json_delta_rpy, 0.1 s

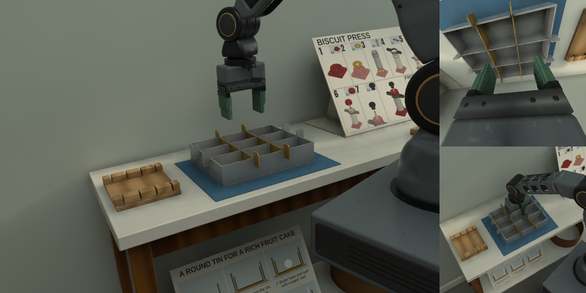R 477 44 148, 2 0 -100, 27 96 0, 72. Base. Camera -149 638 374, 73 -60 -34, -66 -75 -8

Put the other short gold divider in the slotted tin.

{"arm": {"position": {"x": -5.6, "y": -0.4, "z": 4.2}, "grip": 1.00}}
